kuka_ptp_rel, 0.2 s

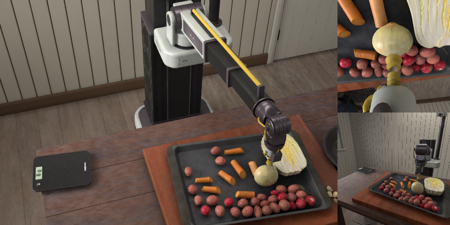R joints -2 98 191 191 0 -98 2, 902 33 151, 0 0 -100, 0 100 0, 40. Torso joints 577. Camera 1825 -601 1482, -68 19 -71, 28 96 0

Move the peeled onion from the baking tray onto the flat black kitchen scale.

PTP_REL {A1 0.04, A2 -0.96, A3 -0.7, A4 -0.7, A5 0.00, A6 0.97, A7 -0.04}
GRIP(0.0)
